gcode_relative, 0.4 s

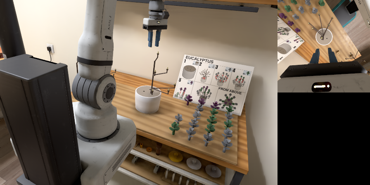R 504 -22 1243, -1 -1 -100, -81 58 0, 29. Base. Camera -368 -353 1466, 80 36 -48, 44 -90 5

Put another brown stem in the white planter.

G91 G1 X24.8 Y43.0 Z-3.1 A-0.2 B0.0 C-15.7 S28.9
